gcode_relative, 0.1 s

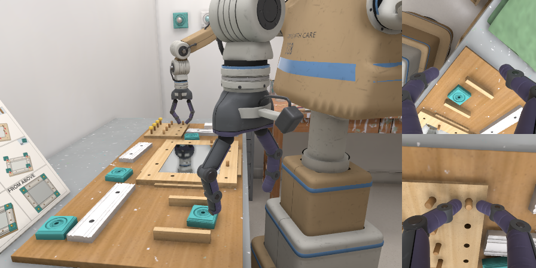R 361 -536 46, 0 0 -100, -96 29 0, 18, tips 0 -18 146, 0 17 146. L 356 348 171, 0 0 -100, 91 41 0, 80, tips 0 48 146, 0 -48 146. Base. Camera 465 691 374, -14 -94 -30, -99 16 -3

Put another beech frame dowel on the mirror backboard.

T1 G91 G1 X0.0 Y0.0 Z0.0 A0.0 B0.0 C0.0 S8.2
T2 G91 G1 X0.0 Y0.0 Z0.0 A0.0 B0.0 C0.0 S80.1
